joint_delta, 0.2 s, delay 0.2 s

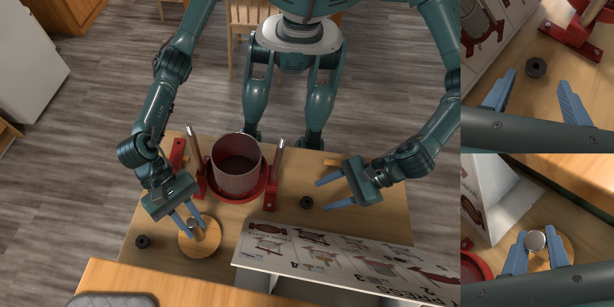R joints 51 21 -23 58 -116 70 -45, 678 -189 896, 45 56 -70, 77 -63 0, 24. L joints 42 40 -53 88 -93 53 -46, 524 106 829, 23 -70 -67, -95 -32 1, 57. Torso joints 383. Base. Camera 806 -61 1472, -49 -13 -86, -19 98 -4

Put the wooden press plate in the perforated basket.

R527513513588457552623477 L499500500499500499499500 T501 B500500500
